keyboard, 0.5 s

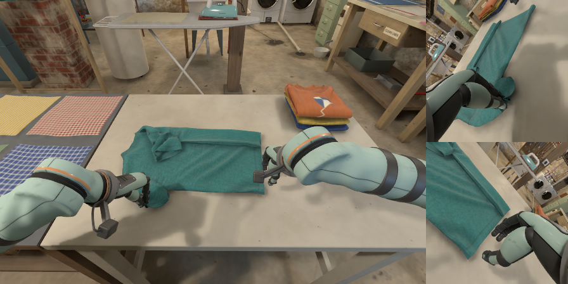R 139 399 297, 0 100 0, -1 0 100, 30, tips 13 18 104, 18 61 105, 3 61 106. L -165 424 237, 0 100 0, -50 0 -87, 0, tips 12 -34 106, 16 -45 106, 4 -42 105. Base. Head 0 28. Camera 451, 0 70 72, 100 0 0

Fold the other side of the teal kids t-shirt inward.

R> a10 f6 s6 e1 x1
